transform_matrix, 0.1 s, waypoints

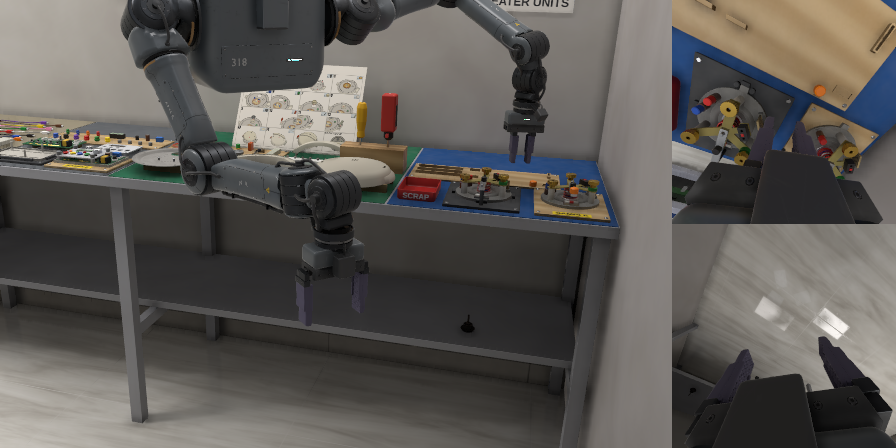R 587 -120 -2, 0 0 -100, 0 -100 0, 94. L 218 666 96, 0 -1 -100, 51 86 -1, 29. Base. Camera 1499 -656 531, -81 48 -34, 50 86 2
right matrix: 1.000 0.000 0.000 0.587 0.000 -1.000 0.000 -0.120 0.000 0.000 -1.000 -0.002; gripper: 0.094
left matrix: -0.863 0.506 -0.004 0.218 0.506 0.863 -0.006 0.666 0.000 -0.007 -1.000 0.096; gripper: 0.029
base: 0.000 0.000 0.000

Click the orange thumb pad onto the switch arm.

right matrix: 1.000 0.000 0.000 0.587 0.000 -1.000 0.000 -0.120 0.000 0.000 -1.000 -0.003
left matrix: -0.855 0.518 -0.003 0.209 0.518 0.855 -0.004 0.726 0.001 -0.005 -1.000 0.090
